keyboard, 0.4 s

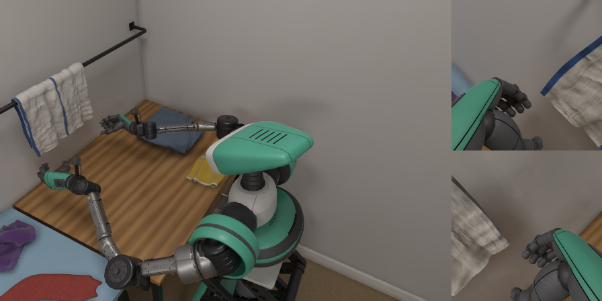R -451 921 1099, -92 29 -27, -28 0 96, 46, tips 15 16 124, 21 77 125, 4 77 126, -12 78 122, -28 80 109. L -565 920 861, -38 26 89, 92 0 40, 46, tips 15 -16 124, 20 -77 125, 4 -78 125, -13 -78 122, -27 -80 109. Base. Camera 1952, 6 67 74, 100 -9 0

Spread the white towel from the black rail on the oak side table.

R> a39 r6 w12 L> a37 r2 w16 j1
